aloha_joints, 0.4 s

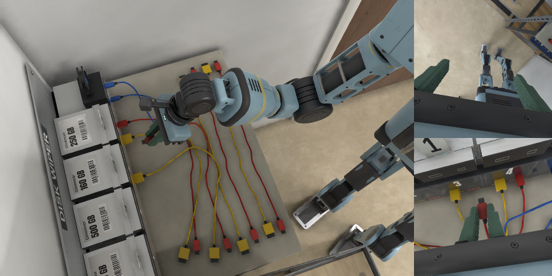R joints 24 12 29 101 5 -86 -7, 470 -524 105, 53 -24 -81, -39 -92 2, 15. L joints 111 50 -74 129 114 -104 83, 293 200 384, 0 0 -100, 0 -100 0, 110. Torso joints 519. Camera 599 -167 1030, -23 -27 -93, -75 66 0
[1.934, 0.875, -1.298, 2.246, 1.992, -1.817, 1.446, 1.00, 0.411, 0.203, 0.509, 1.770, 0.093, -1.502, -0.121, 0.13, 0.519]

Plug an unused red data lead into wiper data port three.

[1.934, 0.876, -1.298, 2.247, 1.992, -1.816, 1.447, 1.00, 0.444, 0.172, 0.462, 1.549, 0.048, -1.292, -0.095, 0.00, 0.519]
